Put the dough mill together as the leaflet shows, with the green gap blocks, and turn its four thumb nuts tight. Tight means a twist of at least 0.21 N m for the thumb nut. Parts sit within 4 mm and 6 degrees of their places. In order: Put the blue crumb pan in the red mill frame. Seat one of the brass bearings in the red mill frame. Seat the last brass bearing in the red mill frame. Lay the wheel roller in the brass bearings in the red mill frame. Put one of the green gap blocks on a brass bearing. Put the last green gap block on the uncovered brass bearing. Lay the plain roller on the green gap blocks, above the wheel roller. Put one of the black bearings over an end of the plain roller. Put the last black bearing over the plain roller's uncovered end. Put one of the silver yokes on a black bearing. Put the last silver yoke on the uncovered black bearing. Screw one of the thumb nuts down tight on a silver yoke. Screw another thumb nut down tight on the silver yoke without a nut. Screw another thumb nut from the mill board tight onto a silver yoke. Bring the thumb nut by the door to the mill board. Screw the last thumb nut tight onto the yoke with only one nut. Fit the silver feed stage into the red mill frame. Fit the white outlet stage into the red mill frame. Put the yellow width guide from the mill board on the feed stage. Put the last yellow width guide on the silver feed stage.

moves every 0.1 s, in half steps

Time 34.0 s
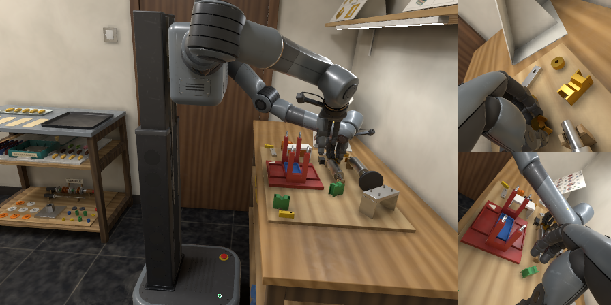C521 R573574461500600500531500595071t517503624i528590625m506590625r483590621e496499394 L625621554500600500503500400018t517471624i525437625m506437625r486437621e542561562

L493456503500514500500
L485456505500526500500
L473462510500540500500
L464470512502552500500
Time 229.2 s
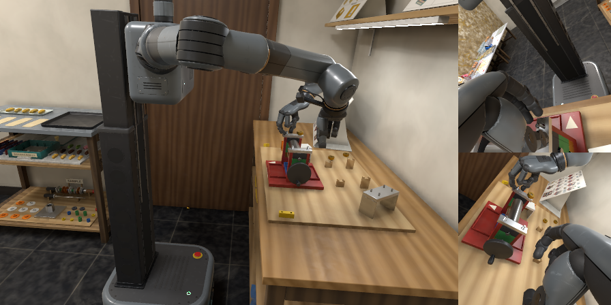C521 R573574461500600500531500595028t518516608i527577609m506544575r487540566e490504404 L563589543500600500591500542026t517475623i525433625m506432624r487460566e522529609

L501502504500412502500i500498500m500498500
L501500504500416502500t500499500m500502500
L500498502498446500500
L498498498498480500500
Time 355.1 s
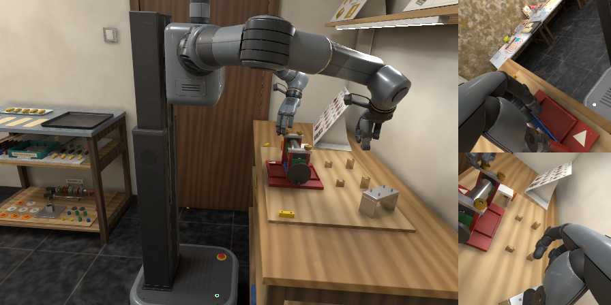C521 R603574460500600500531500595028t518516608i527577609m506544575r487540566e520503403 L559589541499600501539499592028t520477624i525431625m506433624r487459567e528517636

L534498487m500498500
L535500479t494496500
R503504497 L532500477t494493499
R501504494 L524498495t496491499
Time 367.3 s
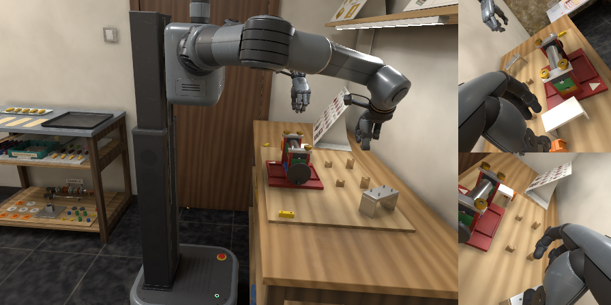C521 R603574459500600500531500595028t518516608i527577609m506544575r487540566e520503403 L579575581499600500480500598035t517479623i526428624m506428624r487460567e504495645

hold
hold
hold
E510498
E533494
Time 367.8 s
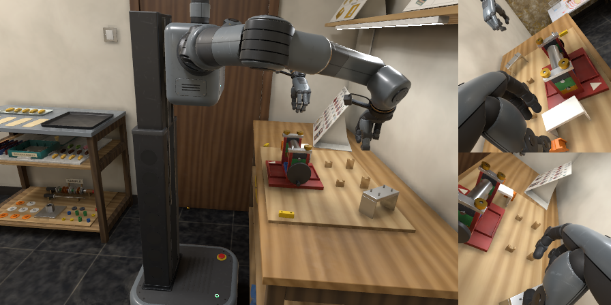C521 R603574459500600500531500595028t518516608i527577609m506544575r487540566e520503403 L579575581499600500479500598035t517479623i526428624m506428624r487460567e504495645

E565489
E598484
E625480
E643477
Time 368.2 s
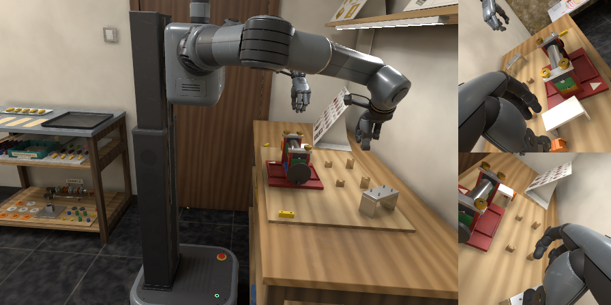C521 R603574459500600500531500595028t518516608i527577609m506544575r487540566e520503403 L580575581499600500479500598035t517479623i526428624m506428624r487460567e504495645

E650476
E646476
E629479
E602483
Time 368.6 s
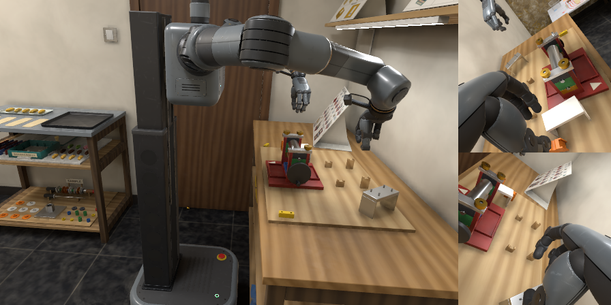C521 R603574459500600500531500595028t518516608i527577609m506544575r487540566e520503403 L579575581499600500479500598035t517479623i526428624m506428624r487460567e504495645

E567489
hold
hold
hold
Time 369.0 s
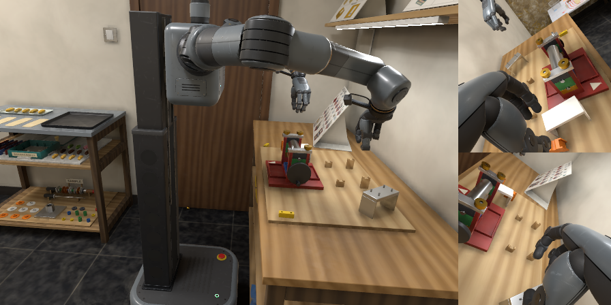C521 R603574459500600500531500595028t518516608i527577609m506544575r487540566e520503403 L579575581499600500479500598035t517479623i526428624m506428624r487460567e504495645

hold
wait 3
B496500503
B485500512
B471499525
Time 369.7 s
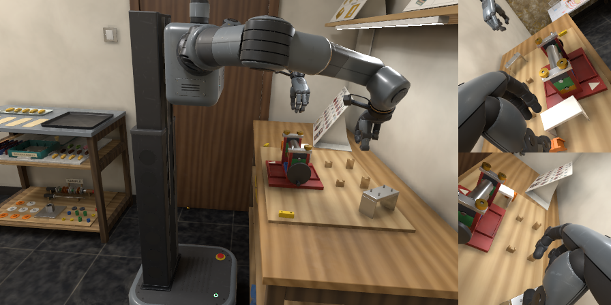C521 R602575461499600500530500595028t518516608i527577609m506544575r487540566e519503403 L577576582499600500478500598035t517479623i526428624m506428624r487460567e500495645

R490494503 B458499537
L486494505 B448498545
R492494503 B441497550
R498498500 B438497553
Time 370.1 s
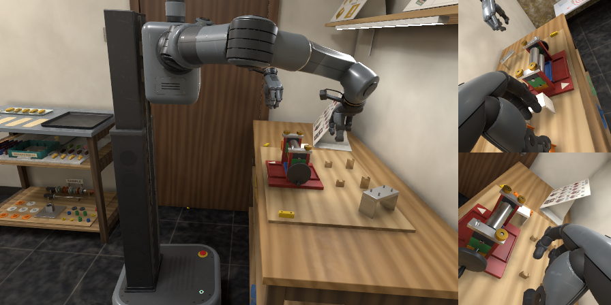C521 R587574479500600500518500598028t518516608i527577609m506544575r487540566e512503411 L546575597499600500466500594035t517479623i526428624m506428624r487460567e463495649

L500500498 B440497549
B446498543
B455498536
B467499526
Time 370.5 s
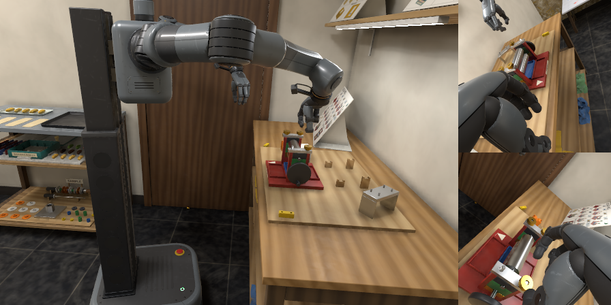C521 R567573496500600500504500600028t518516608i527577609m506544575r487540566e504503419 L511575607500600500454500589035t517479623i526428624m506428624r487460567e422495647

R506504499 L506502499 B481500514
R509506497 L511504498 B494500504
R509506497 B501500503
B503500509
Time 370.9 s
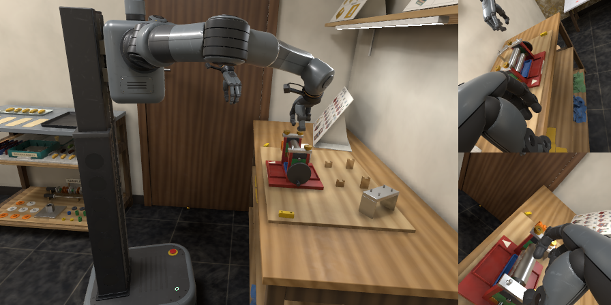C521 R564574499500600500502500600028t518516608i527577609m506544575r487540566e502503420 L505575608500600500451500587035t517479623i526428624m506428624r487460567e415495646

B503500516
B503500523
R495496503 L493498503 B504500528
B505500532
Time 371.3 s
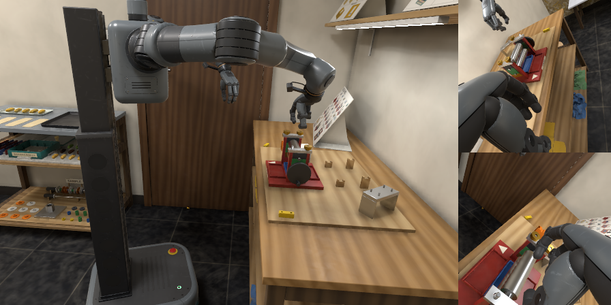C521 R566573508500600500496500600028t518516608i527577609m506544575r487540566e508503425 L501575614500600500446500584035t517479623i526428624m506428624r487460567e408495646

B507500536
B508500541
R499500502 B508500546
B508500551
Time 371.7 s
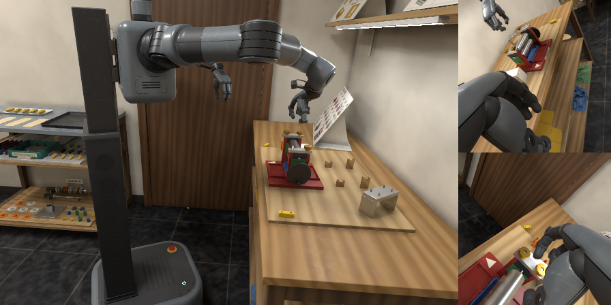C521 R569574527500600500484500599028t518516608i527577609m506544575r487540566e522503438 L492575624499600500437500577035t517479623i526428624m506428624r487460567e396495646

B509500555
R499500502 L497500501 B510500559
B511500562
B512501566
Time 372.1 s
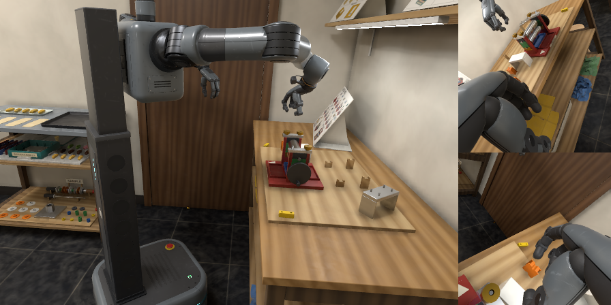C521 R569574555500600500467500595028t518516608i527577609m506544575r487540566e537503459 L476575637500600500424500566035t517479623i526428624m506428624r487460567e378495642

B513501571
B513501575
B513501577
B513501579
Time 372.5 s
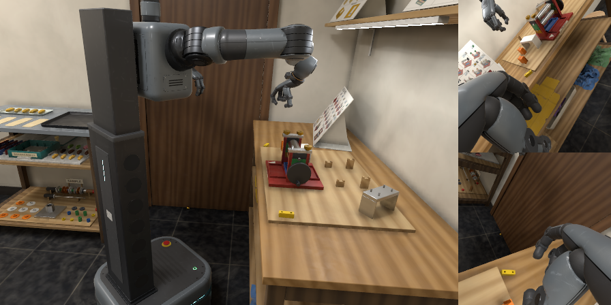C521 R562574589500600500448500585028t518516608i527577609m506544575r487540566e552503489 L454575650500600500412500548035t517479623i526428624m506428624r487460567e357495633

B514501581
B515501584
B515501586
R498500501 L498500501 B515501588
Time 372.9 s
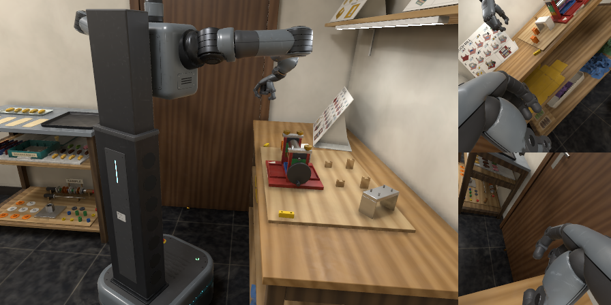C521 R546574625500600500429500570028t518516608i527577609m506544575r487540566e560503526 L427575658500600499403500525035t517479623i526428624m506428624r487460567e336495618

B515501588
B516501589
B516501590
B515501590
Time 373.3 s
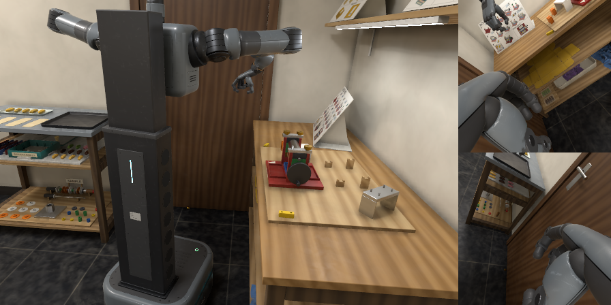C521 R520574658500600500413500550028t518516608i527577609m506544575r487540566e559503566 L396575659500600499400500499035t517479623i526428624m506428624r487460567e319495598

B515502590
B515502589
B515502588
B515502585
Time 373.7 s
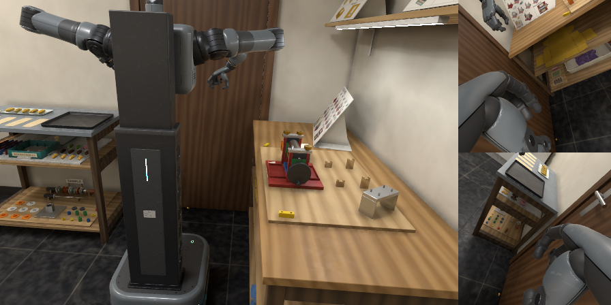C521 R485574683500600500403500525028t518516608i527577609m506544575r487540566e547503604 L365575652500600499404500473035t517479623i526428624m506428624r487460567e307495572

B515502583
B515501581
B514501579
B513501577
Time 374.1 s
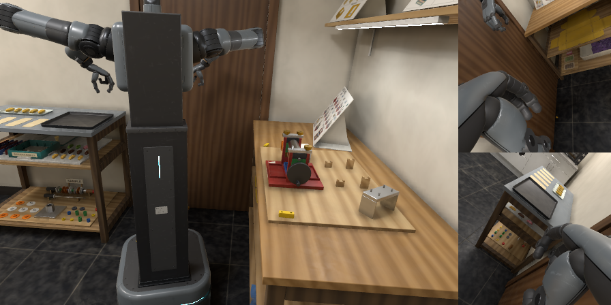C521 R448574698500600500400500501028t518516608i527577609m506544575r487540566e528503636 L340575638500600499413500451035t517479623i526428624m506428624r487460567e303495547

B513501575
B513501571
B512501568
R502500501 B511501564
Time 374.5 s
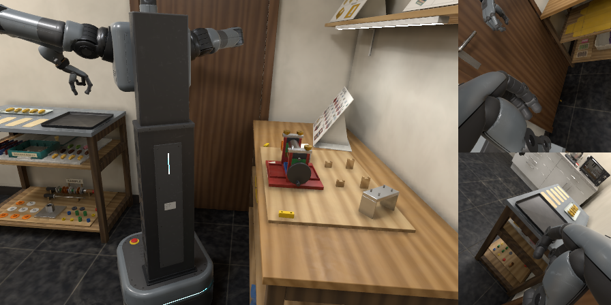C521 R413574703500600500402500479028t518516608i527577609m506544575r487540566e505503660 L320575621500600500426500433035t517479623i526428624m506428624r487460567e304495524

B510501560
B510501555
B509501552
L502500501 B508501547
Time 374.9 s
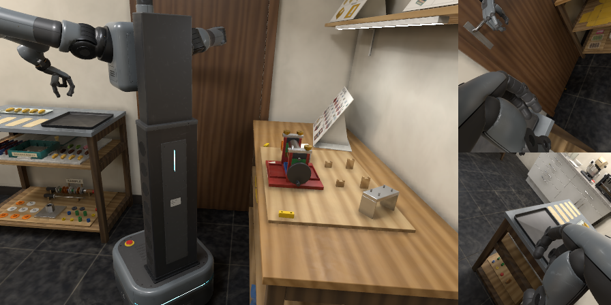C521 R386574702500600500407500463028t518516608i527577609m506544575r487540566e483503675 L308575605500600500438500421035t517479623i526428624m506428624r487460567e308495507

B507501543
B507501538
R503498500 B506501533
B505501528
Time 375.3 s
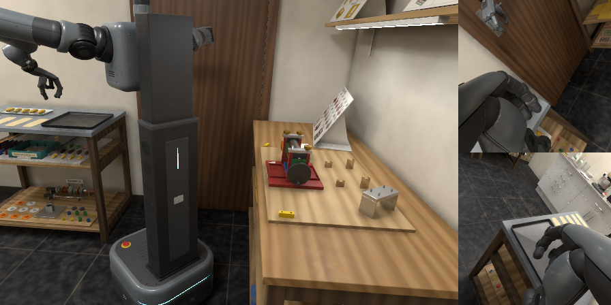C521 R367574698500600500412500452028t518516608i527577609m506544575r487540566e467503683 L301575593500600500448500415035t517479623i526428624m506428624r487460567e313495496

R502500501 B504501522
L502498501 B503501518
R504500501 L500498503 B502501512
B501501507
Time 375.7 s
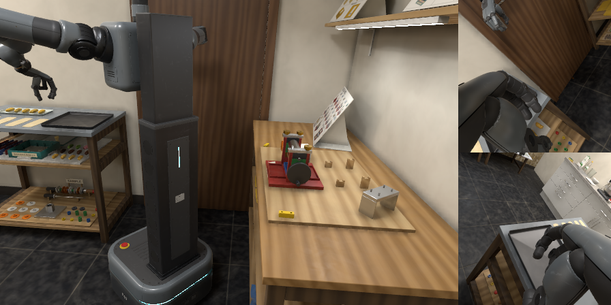C521 R359574696500600500415500447028t518516608i527577609m506544575r487540566e459503686 L299575588501600500453500412035t517479623i526428624m506428624r487460567e316495491

L501500501
R500500500
hold
hold
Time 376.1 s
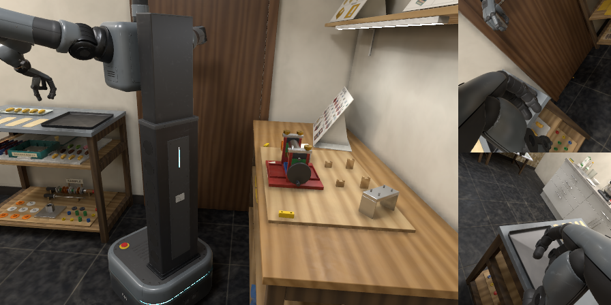C521 R358574696500600500415500447028t518516608i527577609m506544575r487540566e459503686 L299575587500600500453500412035t517479623i526428624m506428624r487460567e316495490

B500500500
E492501
E475502
E450504
E422506
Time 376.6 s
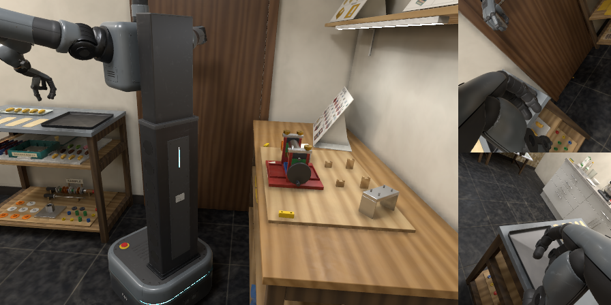C521 R358574696500600500415500447028t518516608i527577609m506544575r487540566e459503686 L299575587500600500453500412035t517479623i526428624m506428624r487460567e316495490

E396508
E372509
E353511
E338512
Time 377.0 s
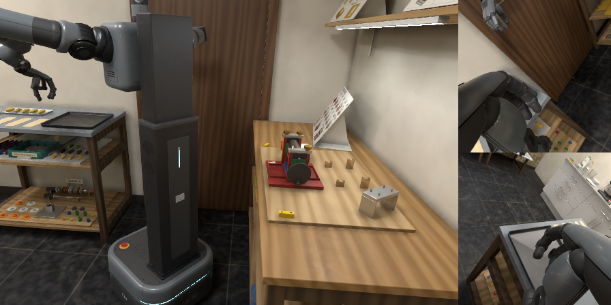C521 R358574696500600500415500447028t518516608i527577609m506544575r487540566e459503686 L299575587500600500453500412035t517479623i526428624m506428624r487460567e316495490

E328513
E324514
E324514
E331513
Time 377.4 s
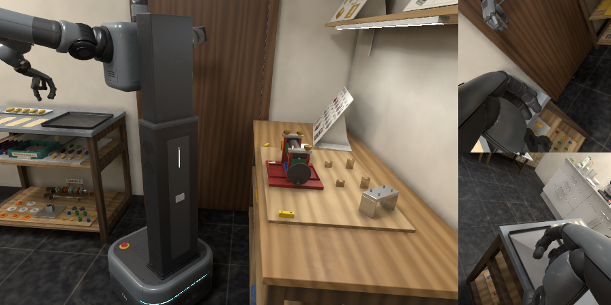C521 R358574696500600500415500447028t518516608i527577609m506544575r487540566e459503686 L299575587500600500453500412035t517479623i526428624m506428624r487460567e316495490

E342512
E359511
E379509
E404507
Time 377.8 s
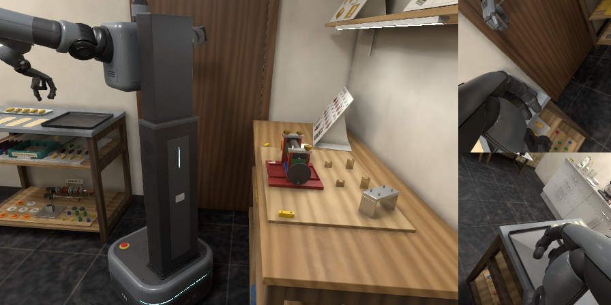C521 R358574696500600500415500447028t518516608i527577609m506544575r487540566e459503686 L299575587500600500453500412035t517479623i526428624m506428624r487460567e316495490

E431505
E460503
hold
hold
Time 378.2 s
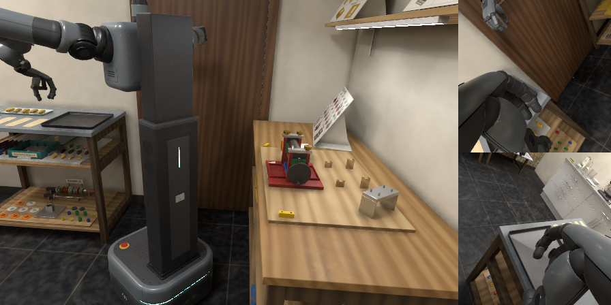C521 R358574696500600500415500447028t518516608i527577609m506544575r487540566e459503686 L299575587500600500453500412035t517479623i526428624m506428624r487460567e316495490

hold
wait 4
R498502498
R493506491500496502500
R486510483502492504500e496518502
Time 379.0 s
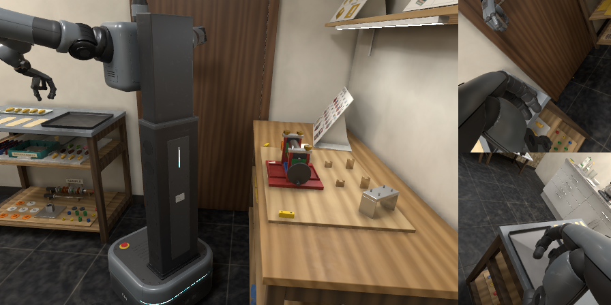C521 R358574695500600500416499446028t518516608i527577609m506544575r487540566e458504686 L299575587500600500453500412035t517479623i526428624m506428624r487460567e316495490

R478516474503488506500e492530503
R471520465503486508500e487536505
R466524459503484512500e488544503 Le500500500
R461524450502482516500e486552501
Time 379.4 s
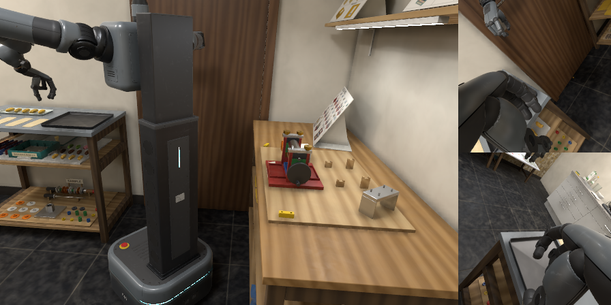C521 R352578688493600502422496438028t518516608i527577609m506544575r487540566e456511687 L299575587500600500453500412035t517479623i526428624m506428624r487460567e316495490

R457524444502480520500e488564497
R455520441502482524500e493576491
R455516443501484528500e493584485
R455512447501488532500e500592478
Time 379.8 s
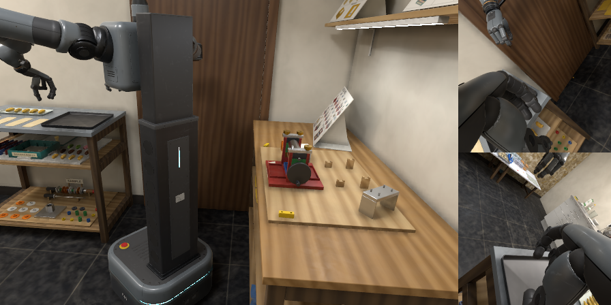C521 R341583676476597501433484428028t518516608i527577609m506544575r487540566e454527685 L299575587500600500453500412035t517479623i526428624m506428624r487460567e316495490

R458504456501494536500e507598469
R467498471502500538500e516602457
R477492492502508540500e523602446
R489490515502516538500e528602434
